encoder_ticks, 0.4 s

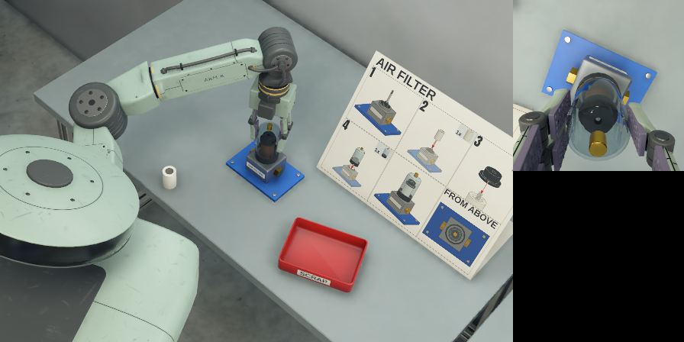R joints -31 104 77 89 -104 -103 120, 741 -140 972, 0 0 -100, 2 100 0, 50. Torso joints 619. Base. Camera -441 -416 2341, 61 15 -78, 31 -95 6
1698,3226,2924,3058,869,876,3417,50,619,0,0,2048

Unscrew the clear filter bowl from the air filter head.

1697,3227,2925,3058,868,877,3394,40,619,0,0,2048
